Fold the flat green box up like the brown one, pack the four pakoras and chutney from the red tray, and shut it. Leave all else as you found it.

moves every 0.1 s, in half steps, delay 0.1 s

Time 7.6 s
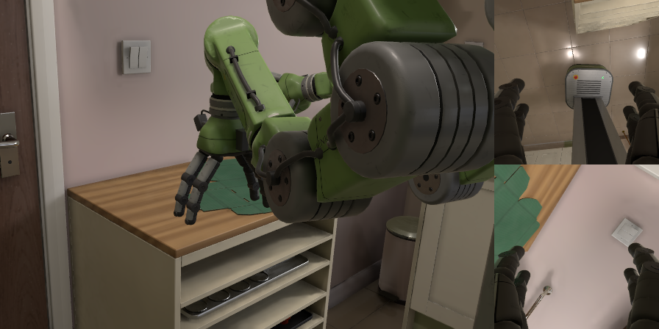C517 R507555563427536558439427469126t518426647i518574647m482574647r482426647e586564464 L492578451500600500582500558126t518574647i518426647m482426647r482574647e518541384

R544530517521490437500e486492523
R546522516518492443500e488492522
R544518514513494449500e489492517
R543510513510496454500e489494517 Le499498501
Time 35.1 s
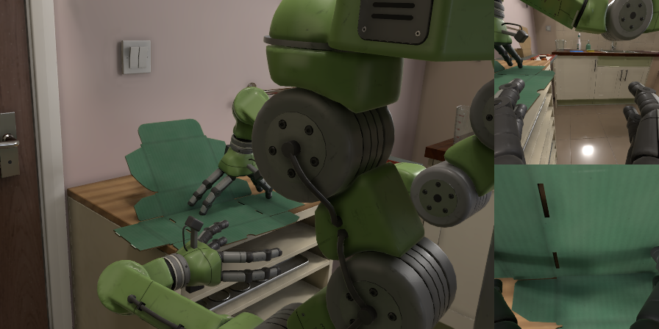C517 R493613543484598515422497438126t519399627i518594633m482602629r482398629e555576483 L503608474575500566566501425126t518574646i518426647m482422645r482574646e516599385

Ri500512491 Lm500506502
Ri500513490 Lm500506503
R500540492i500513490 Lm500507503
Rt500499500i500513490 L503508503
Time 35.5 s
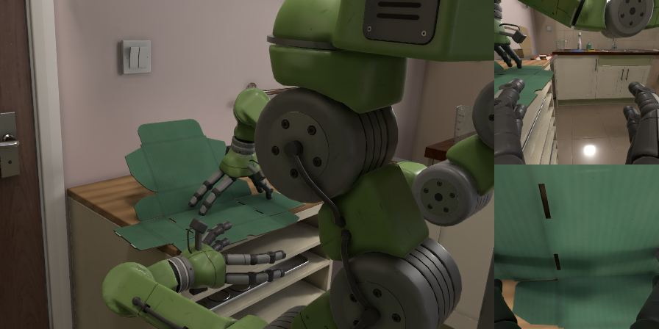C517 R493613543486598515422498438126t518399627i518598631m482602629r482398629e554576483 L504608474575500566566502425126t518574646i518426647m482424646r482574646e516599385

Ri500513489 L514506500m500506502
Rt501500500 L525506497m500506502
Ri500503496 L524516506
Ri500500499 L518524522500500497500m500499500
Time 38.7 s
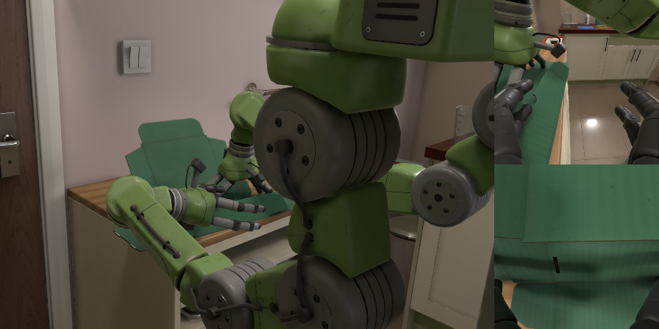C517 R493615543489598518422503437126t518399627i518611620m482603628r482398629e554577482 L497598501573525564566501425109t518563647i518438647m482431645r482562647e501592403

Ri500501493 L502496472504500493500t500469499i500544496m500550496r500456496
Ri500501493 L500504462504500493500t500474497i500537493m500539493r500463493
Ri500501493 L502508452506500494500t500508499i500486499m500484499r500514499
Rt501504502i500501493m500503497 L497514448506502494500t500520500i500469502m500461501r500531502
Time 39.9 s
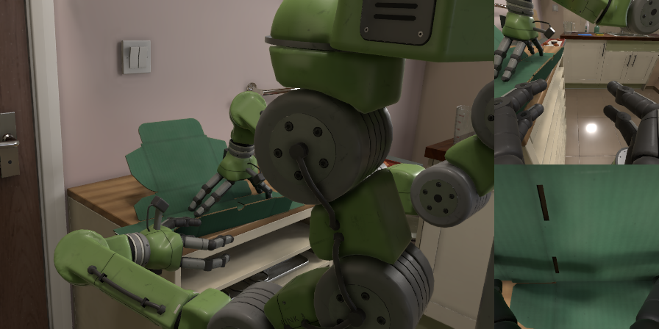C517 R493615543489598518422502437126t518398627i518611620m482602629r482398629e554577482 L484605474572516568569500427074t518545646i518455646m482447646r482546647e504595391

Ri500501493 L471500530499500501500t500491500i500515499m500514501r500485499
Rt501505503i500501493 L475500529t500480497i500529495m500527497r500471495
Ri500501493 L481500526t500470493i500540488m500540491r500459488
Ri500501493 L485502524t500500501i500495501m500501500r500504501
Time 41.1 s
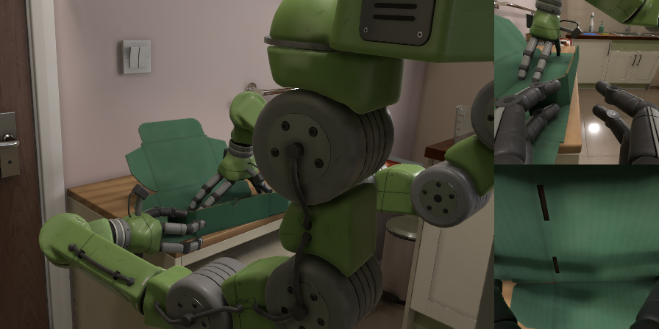C517 R493615543489598518422502437126t518399627i518612619m482602629r482398629e554577482 L474605489572517568569500427042t518531647i518473645m482469647r482530646e491592402

Ri500501494 L520500528t500473491i500533486m500536485r500464485
Rt501506504i500501494 L520500522t500477491i500529487m500530486r500470486
Ri500501494m500505496 L519500521t500510505i500487507m500487507r500513507
Ri500501494 L518500522t500509505i500492506m500494506r500507507
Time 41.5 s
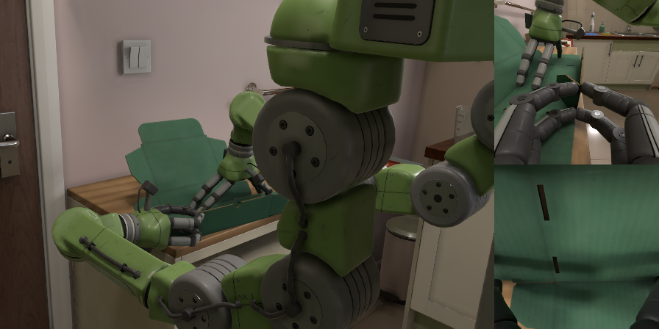C517 R493615543489598518422503437126t518399627i518612619m482602629r482398629e554577482 L477605494572517568569500427000t518509640i518495638m482494639r482505638e492592404

Rt502506504i500501494m500504496 L520500525t500507504i500494505m500497504r500506506
Ri500501494m500500499 L519500526t501500500i500500501m500501500r500506507
Ri500501494m500497502 L516500526t500499500i500501500
Ri500501493m500498501
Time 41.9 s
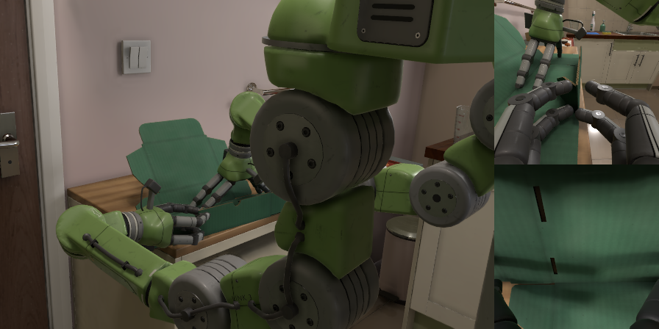C517 R493615543489598518423503436126t518398626i518612619m482605626r482398629e554577482 L477605496571518568569500427014t518517645i518487644m482489644r482506638e492592405

Rt503508505i500501494
Ri500501494
R503502503500500500500i500501493m500501499 L503500503500500500500
Ri500501494
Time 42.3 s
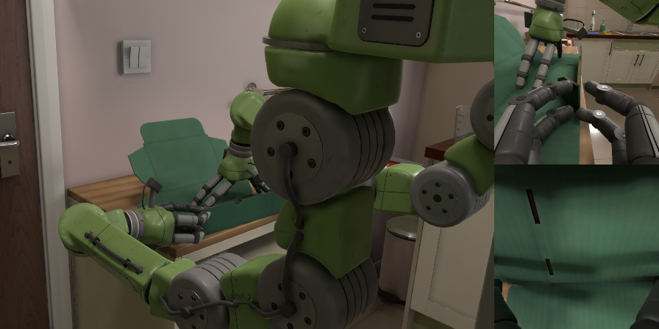C517 R493615543488598518423502436126t518398626i518612620m482602629r482398629e554577482 L478605497572518567569500427014t518517645i518487644m482489644r482507638e492592405

Ri500497500 L506502506
Ri500493507 Li500501500m500501500r500501501
Rt500504503i500492508m500502499 Lt500499499i500502499m500502499r500500501
R501506496i500491507m500502498 Lt500498499i500503499m500503499r500499500
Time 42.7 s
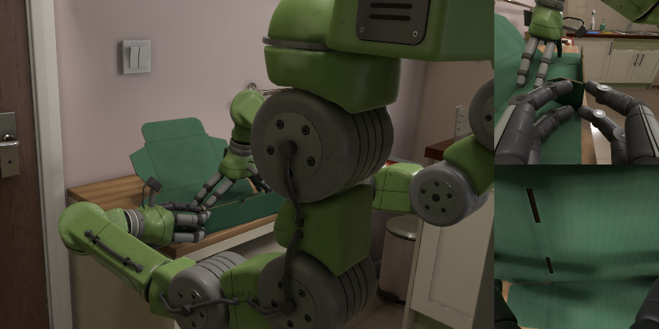C517 R493614544489598518424503436126t520401628i518609622m482601629r482398629e554576482 L478605498572519567568499427014t518517645i518487644m482489644r482509643e492592405

Rt500503502i500491506m500501499 Lt500496498i500504498m500504498r500498499
R504510498i500491505m500499501 Li500505498m500504498r500497499
R501520493499504501500t499503502i500490505 L507500507t500492498i500508497m500507498r500492498
R500530489497504503500t499502502 L512502514503500500500m500507498
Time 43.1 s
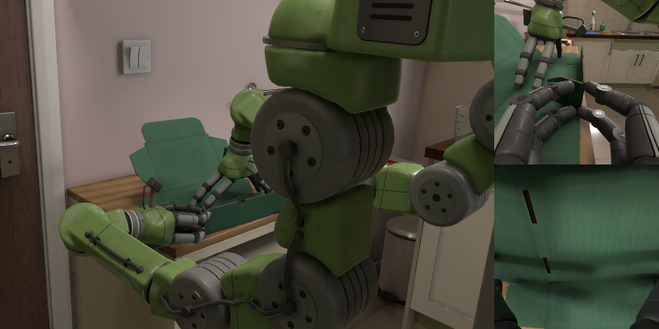C517 R493614543488598517423501436126t520401628i518605626m482602628r482398629e554576482 L478605497572518567568500427010t518516644i518490643m482493642r482508642e492592405

R503534491499504501500i500495501 L510500515t500499500i500500501m500499501r500500501
L509500517501500499500t500502501i500498502m500497502r500502503
Rt502505503i500499499
R506534497i500500498
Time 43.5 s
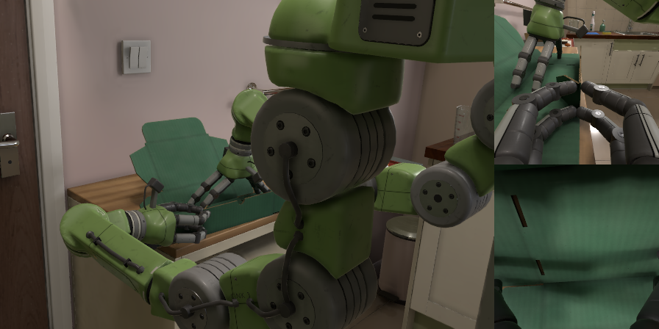C517 R492614542485598515422498437126t517398626i518599631m482602629r482398629e554576482 L478605498572518567568500427005t518513644i518492643m482493643r482507641e491592406

Ri500501498 L510500512t500503502i500491503m500491503r500512506
Rt503505504i500502498 Li500489504r500514507
Rt503505503i500502497 Li500489503r500516508
Ri500502497 Li500493502r500518509
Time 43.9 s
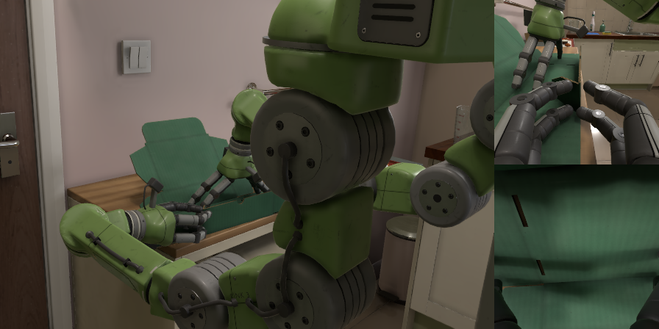C517 R492614542485598515422498437126t517398627i518600630m482602629r482398629e554576482 L478605498572518567568500427016t518516646i518484646m482486646r482508641e491592406

R503502503500500500500t503506503 L503500503500500500500r500519509
Ri500502497 Li500499500r500520509
Ri500504496 Li500503499
Rt501503502i500506495 Li500504499r500497499
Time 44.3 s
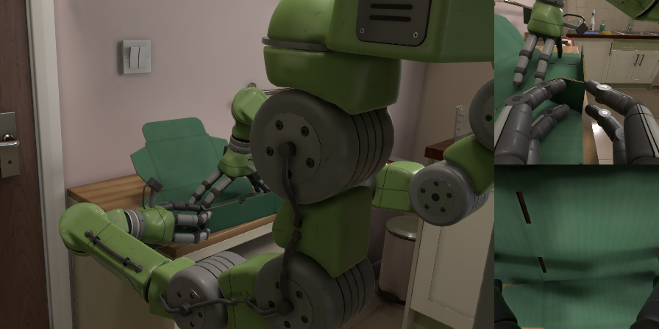C517 R492613543486598515423499436126t520401628i518598631m482602629r482398629e554575483 L478606499572518567568500427023t518518647i518478648m482483647r482526650e492592406

Rt501502502i500506495 Li500505499r500491497
Rt500501501i500506494 Lr500490496
Rt500501501i500506494 Lt501499500i500504499
Rt500501501i500507494
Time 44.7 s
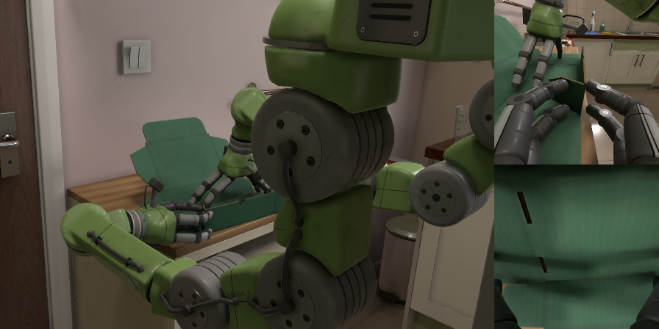C517 R492613543486598515423499437126t520401628i518600630m482602629r482398629e554576483 L478605499572518567568500427020t518518647i518482647m482483647r482520648e492592406

R503516494t500501501i500508493 L504500501
R504530493501502501500t500500501i500508493 L511498505t500498499
R504534490t500501501 L511498505
R505534491t500501501i500506494
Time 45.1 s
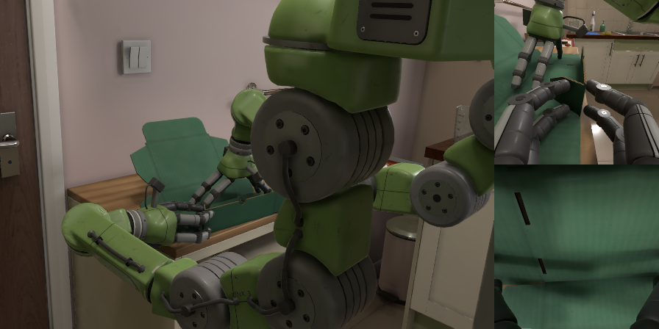C517 R492614543486598516422499437126t519400627i518602629m482602629r482398629e554576482 L479605499572518567568500427018t519518647i518484646m482483647r482518646e492592406

R504534493499500499500
hold
Lt500500501i500499500m500499500r500501500
Lt500502500i500497500m500497500r500502500
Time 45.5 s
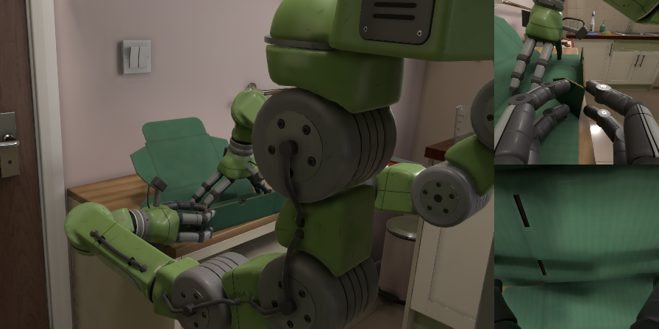C517 R492614543486598516422499438126t517399627i518602628m482602629r482398629e554576482 L480605499572518567568500427017t519517646i518484646m482483647r482518646e492592406

Rt502501501 L497500503t500501500m500499500r500501500
L492500503t500505500i500493500m500496500r500504500
L487500499t500502500i500496500m500499500r500501500
Rt503500501 L481500491t500506500i500493500m500494500r500506500
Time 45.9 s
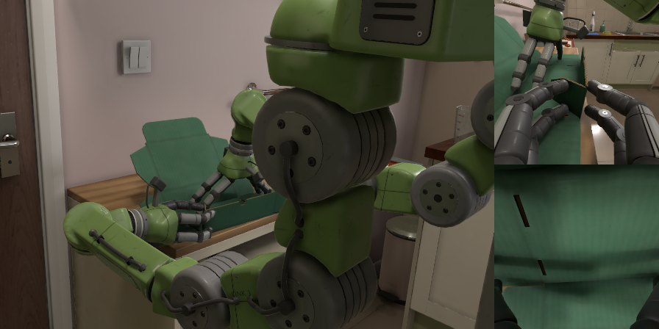C517 R492614543486598516422499438126t517399627i518602628m482602629r482398629e554576482 L479605499572518567568500427023t519520647i518481646m482481647r482519646e491592406

L471500481t500502499i500499500m500498500r500501500
L457500467t500505499i500496500m500494500r500505500
L441500455t500502500
L432500458500496500500t500501500m500497500
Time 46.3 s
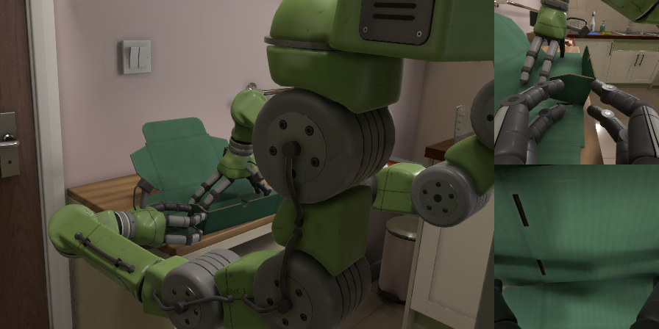C517 R492614543486598516422499437126t518399627i518602629m482602629r482398629e554576482 L472605495572518567568500427033t519525646i518476646m482477647r482523647e488591406

L433502472500490500500
R505534486 L432502496500488500500
R505534472500502500500i500507493 L428500520500486500500
R503534459t503502502i500508493 L429500531499488501500
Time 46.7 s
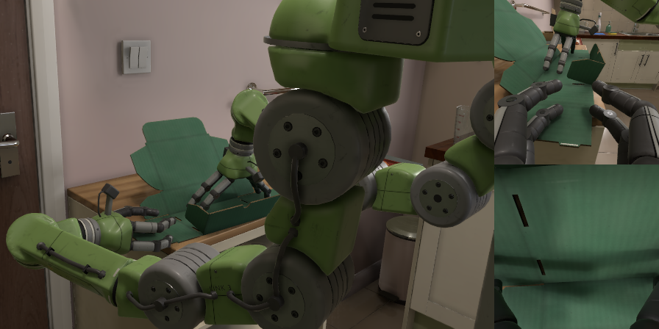C517 R492614542486598516422499437126t518398627i518601629m482602629r482398629e554576482 L457606489568517572573500431036t519526646i518474646m482474647r482526647e480588405

R503534448501502499500 L434500531499490501500
R501534443501504499500t504503502i500508492 L439498530500492500500
R500530448t505504503 L440498528500492500500
R500530462i500502497 L457498522499492501500
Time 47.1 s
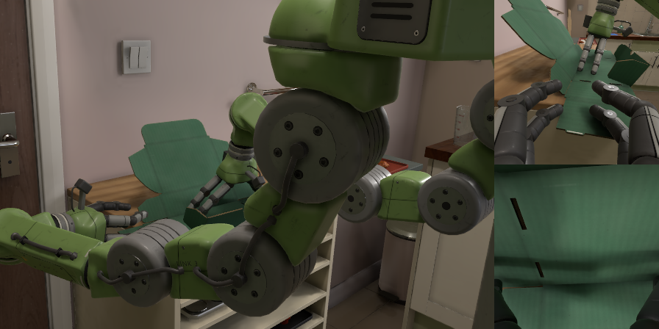C517 R492614534487598517421500439126t517397626i518606626m482602629r482398629e556580476 L441606497563517576577500436036t519526646i518474646m482474647r482526647e466580412

R502530477t505504503i500503497 L480498512
Rt504505503i500503497
hold
Rt504506503i500501498
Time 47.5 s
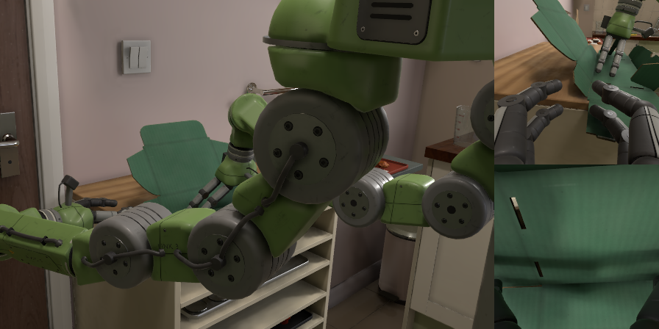C517 R492614532487598517421500439126t518397626i518605626m482602629r482398629e556580475 L436605500560518578579500439036t519526646i518474646m482474647r482526647e464579413

Ri500500499
Rt505506503 L501500499
Ri500500499
L503500497
Ri500499500
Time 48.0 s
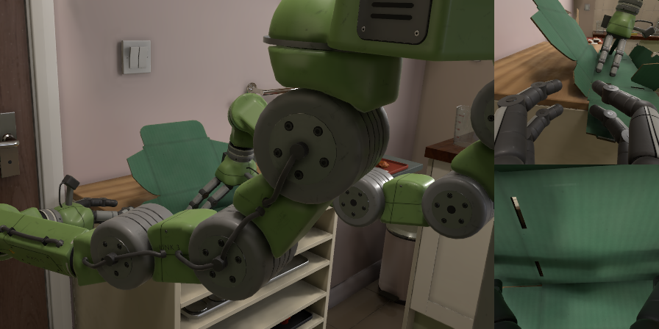C517 R492614532487598517421500439126t519398626i518604627m482602629r482398629e556580475 L436606500560518578579500439036t519526646i518474646m482474647r482526647e464579413

Rt504507504
Ri500499500
R502532483
R498532473499504501500i500498501
R495532465
R492532459500504500500t504507504i500499500
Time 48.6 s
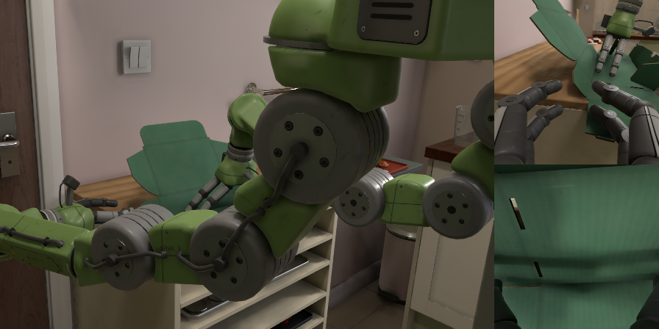C517 R492614531487598517421499439126t519398626i518603628m482602629r482398629e556580475 L437606500560518578579500439036t519526646i518474646m482474647r482526647e464579413

R491532461t503508504 L499500499
R494532472
hold
R498534484500502500500
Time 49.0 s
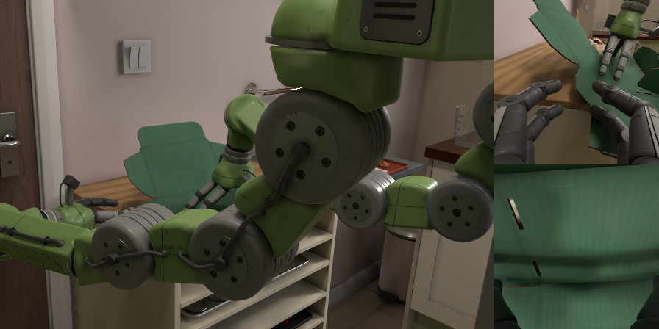C517 R490614527487598516420499440126t520398627i518602629m482602629r482398629e556580473 L437605500560518578579500439036t519526646i518474646m482474647r482526647e464579413

Rt502508504
R498528484 L500500500500500497500
R501504490t502508504 L500496500491498486500
R508484500 L500492503481494476500
R530482523503498503500t501505503i500502498 L503488503478494471500
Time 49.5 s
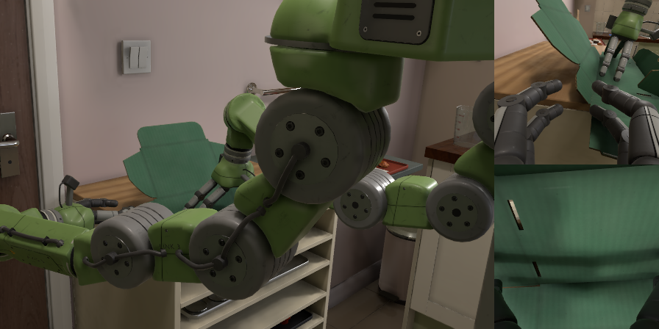C517 R490613526487598516420499441126t520401628i518600630m482602629r482398629e555580473 L437605500560517578579495439036t519526646i518474646m482474647r482526647e464578413

R545492537503494503500t499499500 L510488504478494471500
R533512526t498494498 L514490508478494471500
R513524510t498494497i500503498 L516492510478494471500
R503530500t498496497 L514496511478492471500
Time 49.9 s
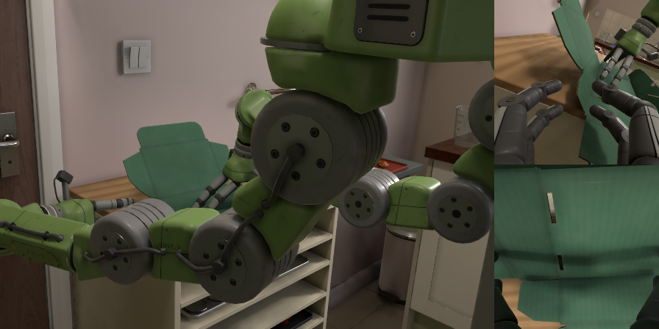C517 R496613532486598516421499439126t520402629i518600630m482602629r482398629e559581474 L438603501561517578577464448036t519526646i518474646m482474647r482526647e465576414

R503536500t499498498 L513498510480494475500
R503536500t499498499i500501499 L510500507488496486500
hold
hold
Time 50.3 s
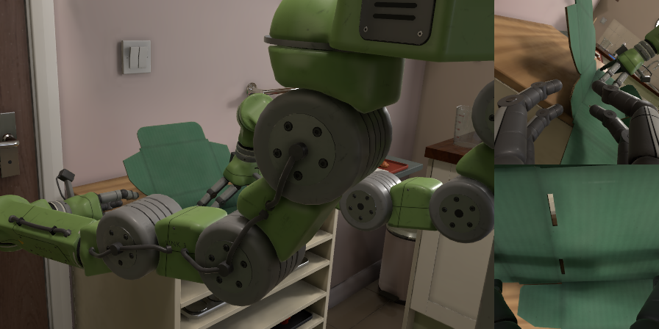C517 R496614532486598517421500439126t518400627i518602629m482602629r482398629e559581474 L440602502560517578573447456036t519526646i518474646m482474647r482526647e466575414

hold
Ri500501499
hold
Ri500502499 L500502506
L500502508
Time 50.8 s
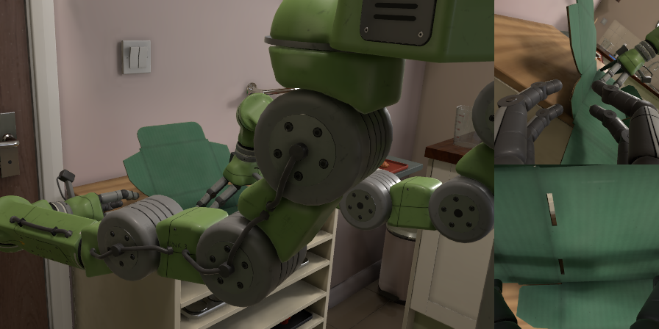C517 R496614532486598517421499439126t518399627i518602629m482602629r482398629e559581475 L440603503560517578573448456036t519526646i518474646m482474647r482526647e466576415

hold
hold
hold
L526500522
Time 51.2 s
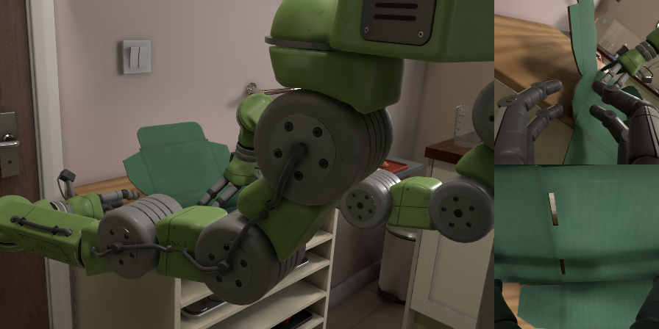C517 R496614532487598517421500439126t518399627i518604628m482602629r482398629e559581475 L440603503560518578573448456036t519526646i518474646m482474647r482526647e466576415

Ri500499500 L553500537
L555496511
L545488476
L544484465
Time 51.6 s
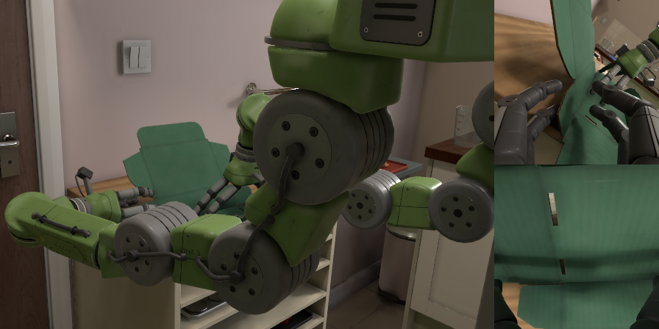C517 R496614532487598517421500439126t518398627i518603628m482602629r482398629e559581475 L448602507560518578573448456036t519526646i518474646m482474647r482526647e473579414

L547486473
L544488489
L535488498m500503499
Rt500501501 L508492483509504508500m500505499
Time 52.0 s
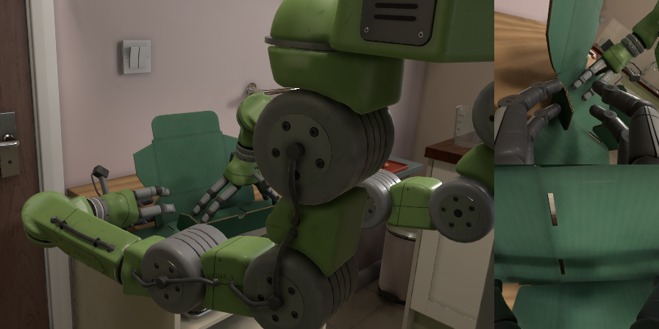C517 R496614532486598516421499439126t518398627i518602628m482602629r482398629e559581475 L458599501559518578573448456036t519526646i518474646m482471647r482526647e483583407

L482496464516506518500
L466498454518506522500m500504499
L462500456515506522500m500503499
L467502474512506517500m500501500
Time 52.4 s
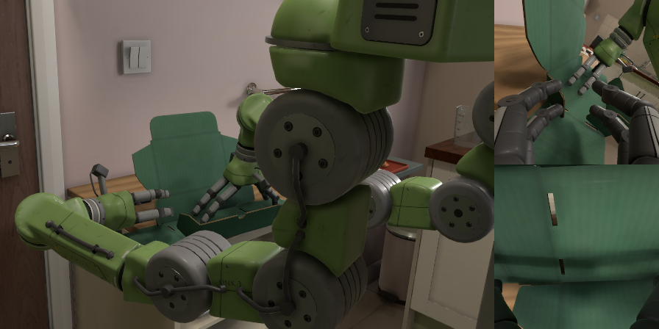C517 R496614532486598517421499439126t518398627i518602628m482602629r482398629e559581475 L456597493560517578577461450036t519526646i518474646m482475646r482526647e483584404

L473504496509506511500m500499500
Rt500502501 L472510515506504508500m500498501
L465518528506504508500
L459524541506504508500
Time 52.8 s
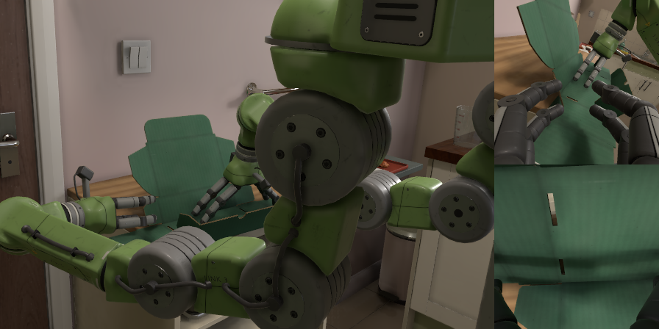C517 R496614532486598517421499439126t518398627i518602628m482602629r482398629e559581475 L449598491561517577578473444036t519526646i518474646m482475646r482526647e477583405

L455526548506504508500
L456524549504502507500
Rt501502501 L460522548502500507500
L463522545502500507500
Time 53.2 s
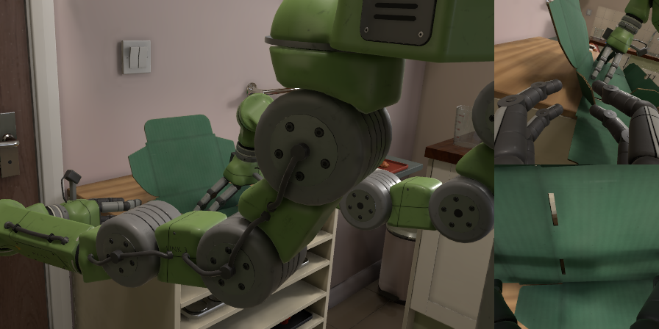C517 R496614532486598517421500439126t518399627i518603628m482602629r482398629e559581475 L439604501563516576577480440036t519526646i518474646m482474647r482526647e462574416

L475516532
hold
hold
hold
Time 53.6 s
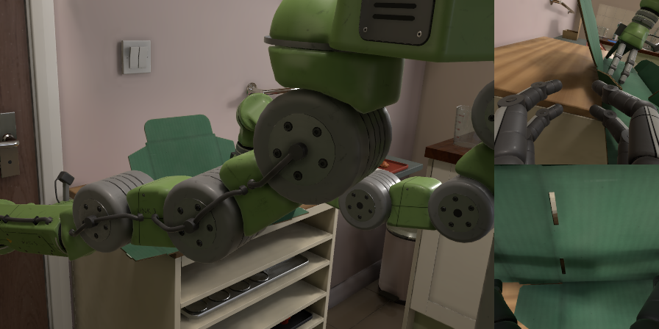C517 R496614532487598517421500439126t519399627i518603628m482602629r482398629e559581475 L435606506563517576578483439036t519526646i518474646m482474647r482526647e457569420

Rt500501501 L506494508506502508500e511514497
L516488515510502512500e521526498
Ri500499501 L532492516503500506500
Rt499502501 L544498514494498494500
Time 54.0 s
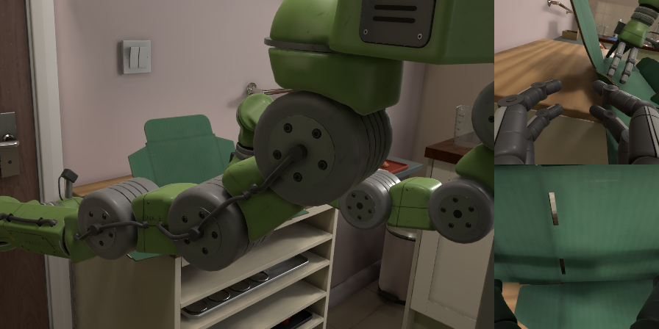C517 R496614532487598517421500439126t519399627i518603628m482602629r482398629e559581475 L436605507563517576578489438036t519526646i518474646m482474647r482526647e459572420

L547502503490498488500
L539502493487496482500t500501500i500499500m500499500r500501500
L535504489485496481500
Rt500501501i500497502 L534504493487498482500
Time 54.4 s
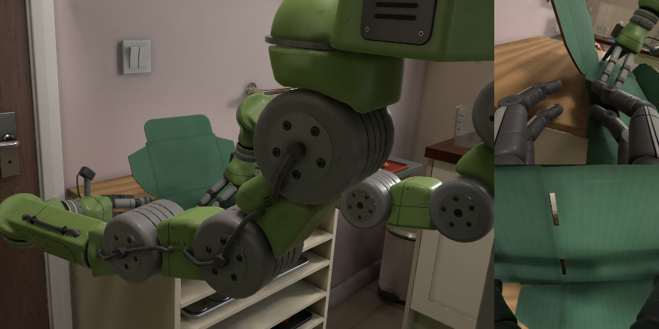C517 R497614532487598517421500439126t518399627i518604627m482602629r482398629e559581475 L446604507562518576578477442036t519526646i518473646m482474647r482526647e470581416

L536502509493498487500t500502501
L537502522500500497500m500501500
L532502525506502508500t500497500i500506499m500507498r500494499
L526502525510504515500t500491497i500514496m500515495r500486496
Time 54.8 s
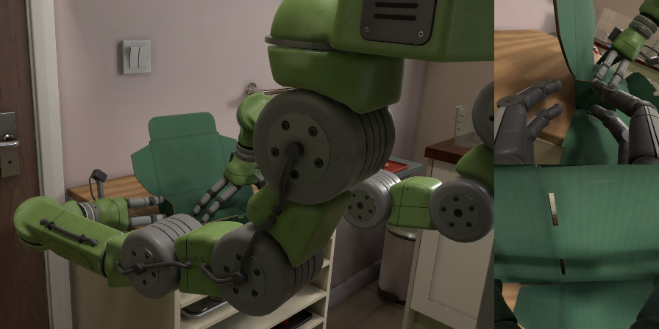C517 R496614532487598517421499439126t518399627i518603628m482602629r482398629e559581475 L453605508562517576577469444037t519526646i518473646m482473647r482527647e474583415

L519504521513504518500t500483494i500524492m500524491r500476491
L516504518516504518500t500482494i500524491m500524491r500475491
L513504512513504515500t500485495i500522491m500520492r500478491
L512502508509504511500t500510505i500489506m500488506r500510505
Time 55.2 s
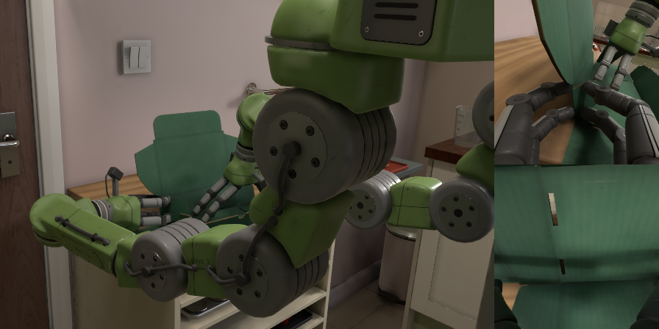C517 R496614532486598517421499439126t518399627i518603628m482602629r482398629e559581475 L457605512562517576578484440004t519511642i518491641m482492640r482510641e477585416

L514504508507502510500t500506503i500495504m500495504r500502502
L517504508507502510500t500499501i500504500m500504500r500494499
L514502502507502510500t500487494i500520490m500519491r500481491
L510502498507502510500t500484492i500525487m500523488r500477489
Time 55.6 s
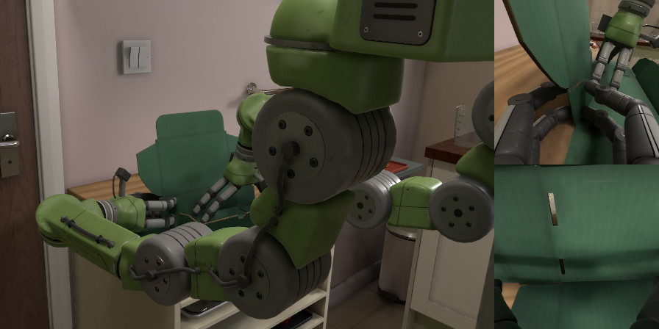C517 R496614532486598517421499439126t518399627i518602628m482602629r482398629e559581475 L459605512563518576578495437012t519515645i518487644m482489644r482512643e478586416

L507502498t500507503i500491504m500490504r500509504
Lt500509505i500488506m500488505r500511505
Rt500502502 Lt500510505i500486506m500487505r500513506
Lt500504502i500490504m500493502r500510504
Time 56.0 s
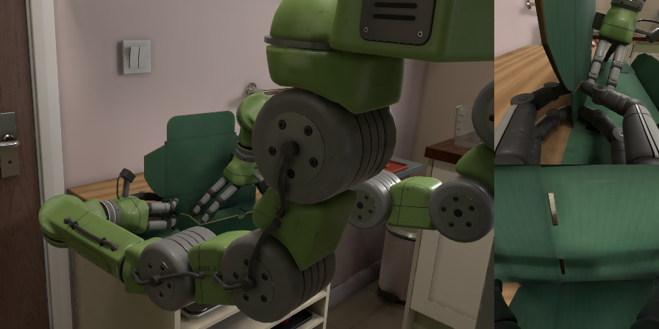C517 R496614532486598517421499439126t518399627i518602628m482602629r482398629e559581475 L461605512563518576577500436011t519514645i518487645m482487645r482513645e480587415

Lt500499500m500500499r500506502
R500502503 Lm500503499
Rt500503502 Li500501499r500501500
Li500504498r500499499
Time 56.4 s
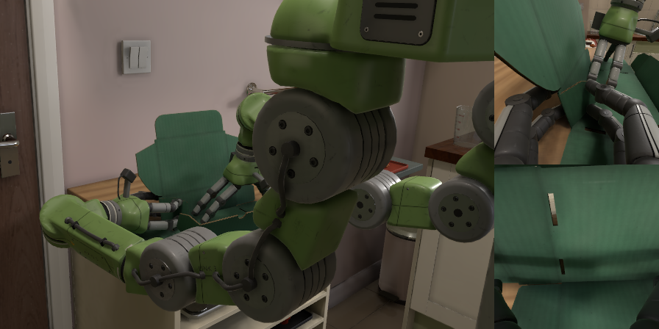C517 R496614532487598516421499439126t518399627i518602629m482602629r482398629e559580475 L461605512563518576577500436024t519517647i518477649m482481647r482522648e480587415

Rt500502501 Li500506498r500498499
Li500506498r500496499
Li500507498r500496499
Lr500495499
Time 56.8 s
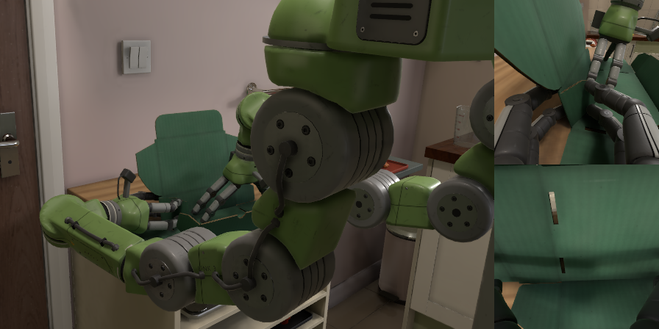C517 R496614533486598516421499439126t519400627i518601629m482602629r482398629e559580475 L461605512563518576577500436022t519517647i518479648m482483647r482522648e480587415

Rt500501501i500501500 Li500507498r500495499
Lr500495499
Li500506498
Lr500496498
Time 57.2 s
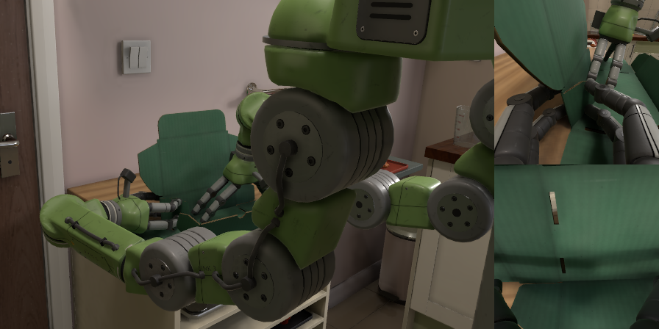C517 R496614533486598516421499439126t519400627i518603628m482602629r482398629e559581475 L461605512563518576577500436019t519517647i518482647m482483647r482519647e480587415

Ri500499500
Lr500496498
R503510497t500500501i500499500
R504524496 L497500500
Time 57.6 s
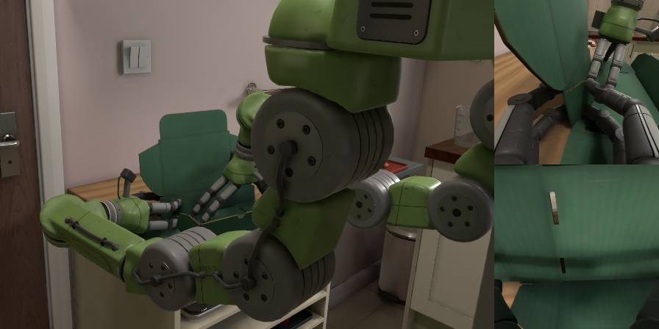C517 R496614533486598516421499439126t519400627i518603628m482602629r482398629e559581475 L461605512563518576577500436018t519517647i518483647m482483647r482517646e480587415

R507534496501500499500t500501501i500499500
R508534497 L499500501
L499500501501500501500r500498500
R506534497500498497500
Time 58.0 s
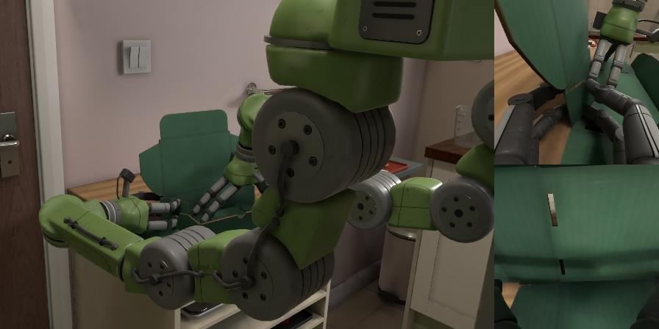C517 R496614532486597517421499439126t517398627i518602628m482602629r482398629e559581474 L460605512563518576577500436017t519517647i518484646m482483647r482516646e479587415

Rt502502501
hold
Li500502499
Lt500503499i500499499m500498500r500501499
